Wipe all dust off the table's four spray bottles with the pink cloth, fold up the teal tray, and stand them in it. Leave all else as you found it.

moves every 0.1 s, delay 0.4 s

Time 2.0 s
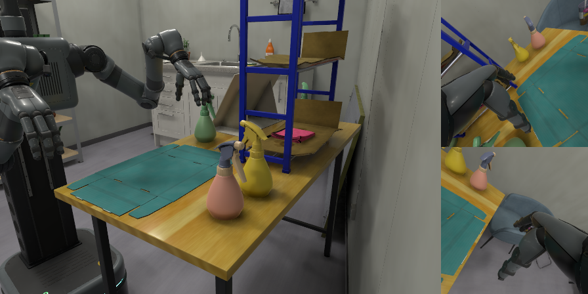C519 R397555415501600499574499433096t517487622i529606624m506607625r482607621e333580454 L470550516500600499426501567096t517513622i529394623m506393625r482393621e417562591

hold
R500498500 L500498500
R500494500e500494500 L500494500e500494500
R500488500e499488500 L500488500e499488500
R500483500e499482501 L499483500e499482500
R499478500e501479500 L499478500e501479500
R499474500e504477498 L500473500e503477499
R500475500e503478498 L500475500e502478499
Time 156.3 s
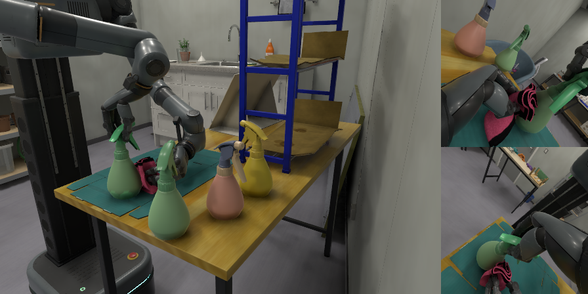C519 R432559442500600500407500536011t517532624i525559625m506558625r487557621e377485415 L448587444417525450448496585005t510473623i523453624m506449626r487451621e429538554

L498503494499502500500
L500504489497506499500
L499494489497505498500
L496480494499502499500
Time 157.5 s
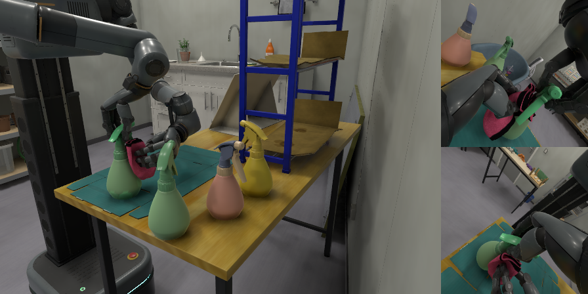C519 R432559441499600500407499536011t517532624i525559625m506558625r487557621e377485414 L441569443416526452450497586005t510473623i523453624m506449626r487451621e428539563

L498498501
R501504499 L502514500
L509530499499501500500
L516539497499503499500
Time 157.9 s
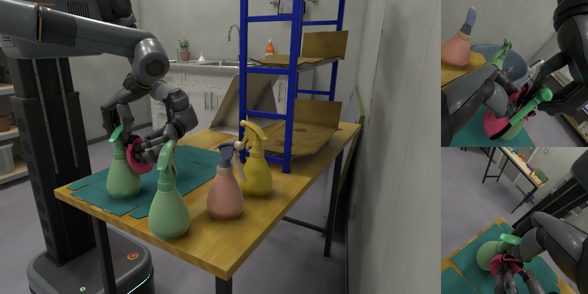C519 R432559441499600500407499536011t517532624i525559626m506559625r487557621e377485414 L441569443417525450448495585005t510473623i523453624m506449626r487451621e427540564

L515539496499503499500
L510535496
L505523493499503499500
L502510488497506498500
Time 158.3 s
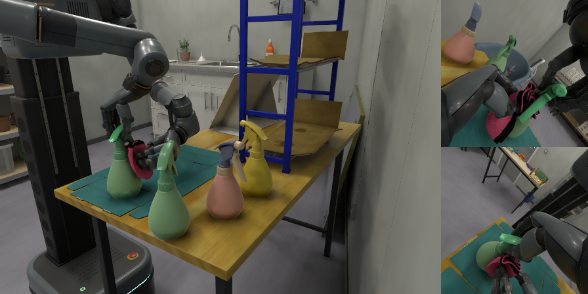C519 R432559442499600500407499536011t516532624i525559626m506559625r486558622e377485414 L445578443416525451449496586005t510472623i524453624m506448627r487451621e428539559

L500503495499502499500
L496501509503494502500
L492502520505488505500
L489501523506486506500
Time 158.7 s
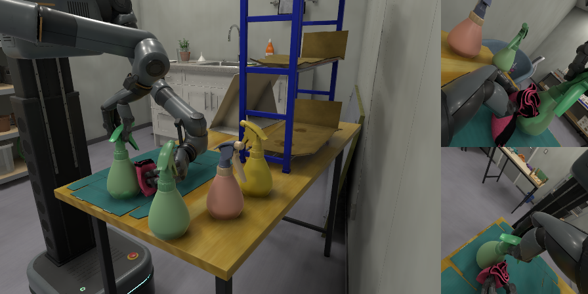C519 R432559442499600500407499536011t516532624i525559626m506559625r487558622e377485414 L449588441414525455454500589005t510473623i524453624m506448627r487451621e432535545

L488492513504490504500
L489480501
L490469493
L487462489500501500500
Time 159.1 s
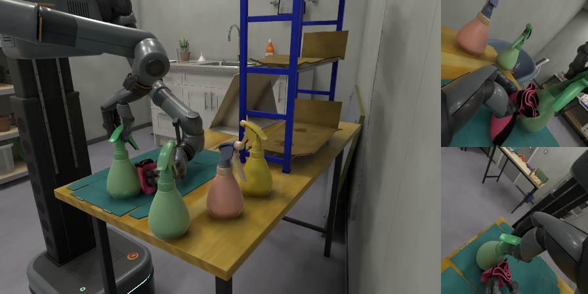C519 R432559441499600500407499536011t516532624i525559626m506559625r487558621e377485414 L447588447420523445442491581005t510472623i524453624m506448627r487450622e425540559

L487460491
L491464494499501500500
L493481497
L496502500r501506497
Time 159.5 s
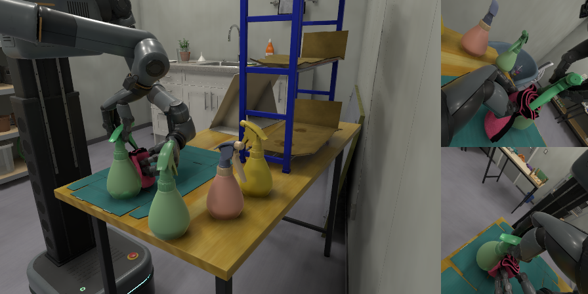C519 R432559441499600500407499536010t516532624i525559626m506559625r486558621e377485414 L442577446421524443440490579005t510472623i524453624m506448627r487451621e422541567

L495503501
L494492500
L497497500
L499513502
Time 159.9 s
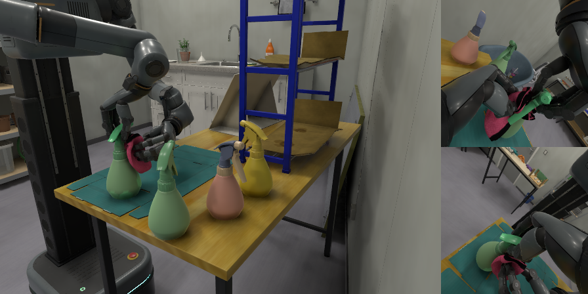C519 R432559442499600500407499536010t516532623i525560626m506559625r486558622e377485414 L441569444421524444441491580005t510471622i524452624m506448627r487450621e423540569

L501524507501497502500
L500525512502494504500
L499524514502492505500
L498523513502491506500
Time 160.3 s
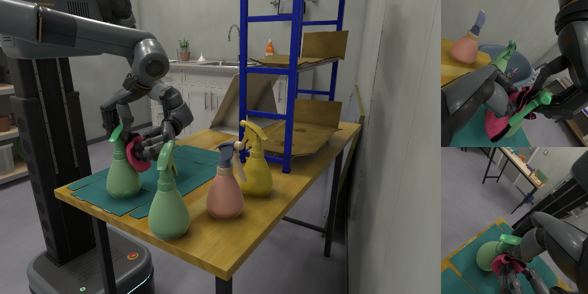C519 R432559442499600501407499535010t515532623i525559626m506560625r486560622e377485414 L441569445421524444441491580005t510471623i524452624m506448627r487451621e423540569

L499525510502493504500
L501528506
L505522498500502499500
L509510491499506497500
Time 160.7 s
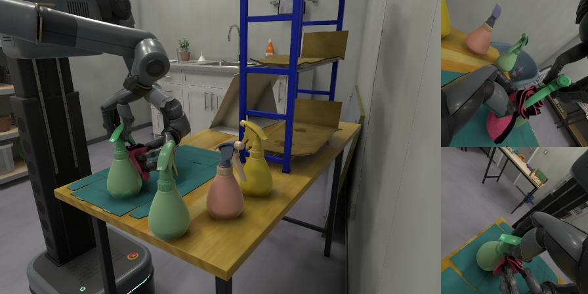C519 R432559442499600500407499536010t516532623i525559626m506559625r486559622e377485415 L441580450425520436434485573005t510472623i524452624m506448627r487452621e417542572

L503502494499502498500
L492501503500494503500
L483501511501489507500
L481500513500488507500
